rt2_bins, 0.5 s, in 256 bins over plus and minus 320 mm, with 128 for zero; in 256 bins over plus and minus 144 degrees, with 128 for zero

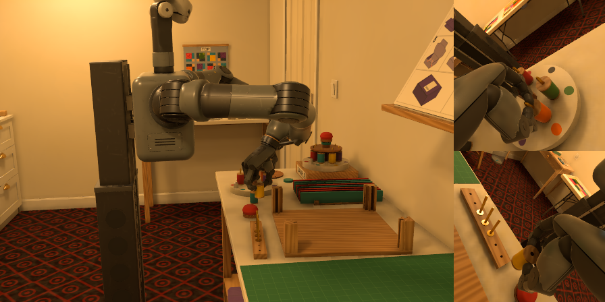R 322 -67 119, 0 2 -100, -91 -41 -1, 13, tips 17 25 108, 26 65 109, 6 44 65, -13 41 58. L 415 319 66, -4 -1 -100, 98 17 -5, 0, tips 17 -35 106, 24 -51 108, 6 -45 63, -14 -43 56. Base. Camera 72 -1464 560, 11 97 -22, 99 -12 -2

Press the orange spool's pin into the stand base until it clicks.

0 117 76 136 128 128 132 255 128 128 128 128 128 128 128 128 128 128 128 128 128 128 128 128 128 128 254 128 128 128 128 128 128 128 128 128 128 128 128 128 128 128
